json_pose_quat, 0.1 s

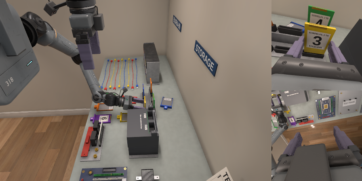R 381 -89 599, 0 0 -100, 0 -100 0, 94. L 535 293 83, 97 -1 -26, 0 -100 1, 69. Base. Camera 511 -560 806, -1 82 -58, 100 -1 -4
{"right": {"position": [0.381, -0.089, 0.599], "rotation": [0.000, -1.000, 0.000, 0.000], "gripper": 0.094}, "left": {"position": [0.535, 0.293, 0.083], "rotation": [0.004, 0.794, 0.000, 0.607], "gripper": 0.069}, "base": [0.000, 0.000, 0.000]}

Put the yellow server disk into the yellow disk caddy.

{"right": {"position": [0.381, -0.088, 0.598]}, "left": {"position": [0.529, 0.289, 0.093], "rotation": [0.033, 0.829, -0.052, 0.555], "gripper": 0.058}}
